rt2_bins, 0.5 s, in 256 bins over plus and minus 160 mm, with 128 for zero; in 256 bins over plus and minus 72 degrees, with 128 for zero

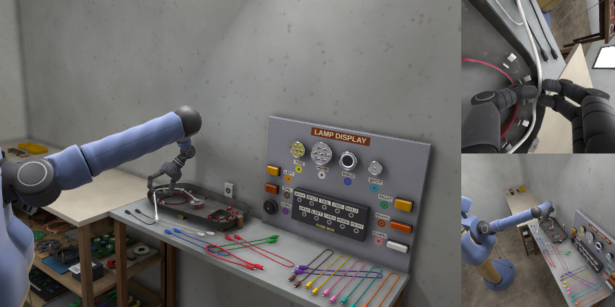R 652 -618 69, -15 63 -76, 10 78 62, 3, tips 0 -12 158, 15 16 159, -15 10 161. Base. Camera -1273 -596 832, 94 -19 -28, -19 -98 4

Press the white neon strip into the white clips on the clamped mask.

0 128 129 128 129 129 127 255 128 128 128 128 128 128 128 128 128 128 128 128
